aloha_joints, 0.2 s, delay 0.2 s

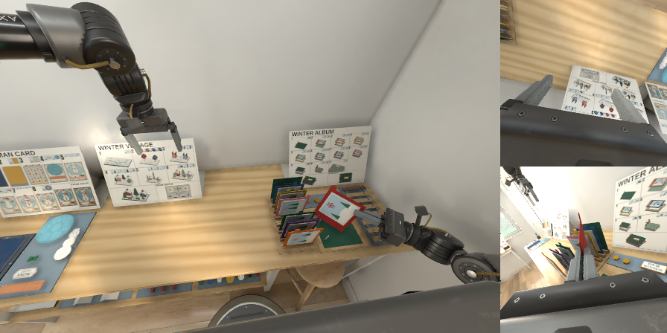R joints -26 86 -42 107 43 37 -109, 368 -417 189, 67 74 -9, 72 -67 -18, 4. L joints 124 22 -120 91 -75 31 154, 562 220 379, 0 0 -100, 0 100 0, 110. Torso joints 801. Base. Camera 130 -10 713, 69 -9 -72, -12 -99 0
[2.167, 0.388, -2.087, 1.580, -1.301, 0.546, 2.693, 1.00, -0.447, 1.503, -0.734, 1.870, 0.753, 0.653, -1.899, 0.03, 0.801, 0.000, 0.000, 0.000]

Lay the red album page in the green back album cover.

[2.168, 0.389, -2.087, 1.581, -1.301, 0.545, 2.693, 1.00, -0.525, 1.347, -0.709, 1.761, 0.973, 0.631, -1.428, 0.00, 0.802, 0.000, 0.000, 0.000]
